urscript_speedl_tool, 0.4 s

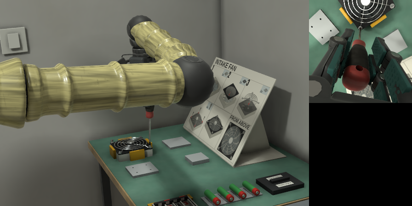R -55 432 1523, 0 100 0, 53 0 85, 31. Base. Camera 631, -2 28 96, 100 6 0

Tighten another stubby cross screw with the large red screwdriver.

speedl(in_tool([-0.001, -0.002, -0.015, 0.00, -0.01, -0.40]), a=5)
rq_move(255)
set_base([0.000, 0.000, 0.000])
